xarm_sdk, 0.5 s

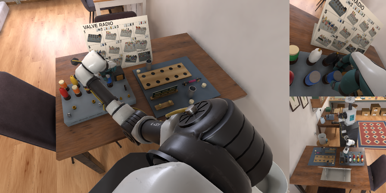R 562 -347 124, 0 0 -100, 57 -82 0, 24, tips 15 26 124, 24 64 126, 6 65 125, -10 42 56, -22 42 51. Base. Head -49 53. Camera 56 -59 698, 37 -46 -81, -75 -66 2
arm.set_servo_cartesian([561.7, -346.5, 124.0, -180.0, 0.3, 34.5])
arm.set_gripper_position(209)
arm.move_thumb(14.8, 25.9, 124.3)
arm.move_index(23.9, 64.2, 125.6)
arm.move_middle(5.8, 64.8, 125.0)
arm.move_ring(-9.7, 42.1, 56.1)
arm.move_little(-22.0, 41.7, 50.8)
base.move(0.0, 0.0, 0.0)
head.move(-48.8, 52.6)

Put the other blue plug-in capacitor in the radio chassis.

arm.set_servo_cartesian([563.7, -349.1, 122.4, -177.7, -1.0, 34.4])
arm.set_gripper_position(76)
arm.move_thumb(16.8, 43.7, 119.4)
arm.move_index(22.3, 54.4, 122.8)
arm.move_middle(5.4, 57.2, 122.2)
arm.move_ring(-9.9, 41.5, 56.5)
arm.move_little(-21.6, 41.7, 50.8)
base.move(0.1, 0.1, 0.0)
head.move(-48.8, 52.5)
